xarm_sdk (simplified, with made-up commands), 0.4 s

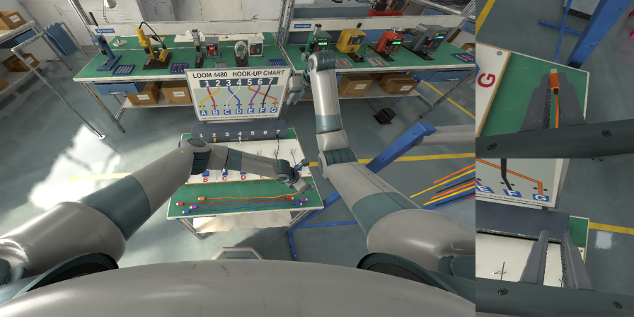R 815 -271 1117, 46 4 -88, 7 -100 0, 19. L 466 -354 873, 4 -70 -71, -89 -34 29, 13. Base. Head 0 54. Camera 130 -2 1595, 58 0 -82, 0 -100 0
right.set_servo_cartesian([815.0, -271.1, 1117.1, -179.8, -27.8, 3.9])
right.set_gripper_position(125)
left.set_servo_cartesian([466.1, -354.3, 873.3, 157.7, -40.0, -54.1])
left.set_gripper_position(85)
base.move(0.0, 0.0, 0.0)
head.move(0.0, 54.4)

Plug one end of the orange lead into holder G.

right.set_servo_cartesian([815.0, -271.3, 1117.0, -179.9, -27.8, 4.0])
left.set_servo_cartesian([473.9, -351.9, 907.0, 140.4, -23.5, -22.6])
left.set_gripper_position(0)
head.move(-0.1, 54.4)
